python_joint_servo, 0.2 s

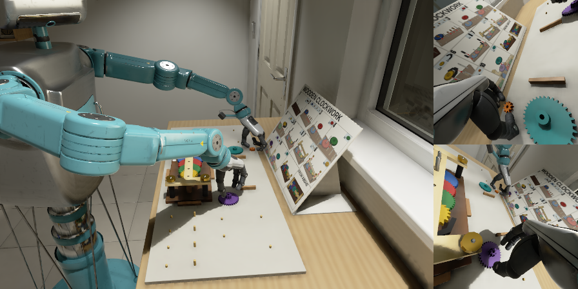R joints 97 42 -111 93 77 -34 19, 560 -157 58, 0 0 -100, 76 64 0, 37, tips 15 21 124, 24 73 125, 6 72 125. L joints 85 13 -106 27 126 -40 -40, 687 167 10, -1 0 -100, -77 64 1, 18, tips 17 -24 107, 17 -70 108, 6 -44 74. Torso joints 321. Base. Camera 480 -863 564, 5 89 -45, 100 -6 -1
right.servo_j([1.691, 0.726, -1.935, 1.620, 1.345, -0.586, 0.335])
right.gripper.move(0.037)
right.move_thumb(0.015, 0.021, 0.124)
right.move_index(0.024, 0.073, 0.125)
right.move_middle(0.006, 0.072, 0.125)
left.servo_j([1.479, 0.227, -1.859, 0.475, 2.200, -0.696, -0.704])
left.gripper.move(0.018)
left.move_thumb(0.017, -0.024, 0.107)
left.move_index(0.017, -0.070, 0.108)
left.move_middle(0.006, -0.044, 0.074)
torso.move(0.321)
base.move(0.000, 0.000, 0.000)

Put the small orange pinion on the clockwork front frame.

right.move_thumb(0.014, 0.020, 0.124)
right.move_index(0.024, 0.072, 0.125)
left.servo_j([1.462, 0.209, -1.843, 0.434, 2.206, -0.703, -0.732])
left.move_thumb(0.017, -0.023, 0.106)
left.move_index(0.016, -0.070, 0.108)
left.move_middle(0.006, -0.044, 0.075)
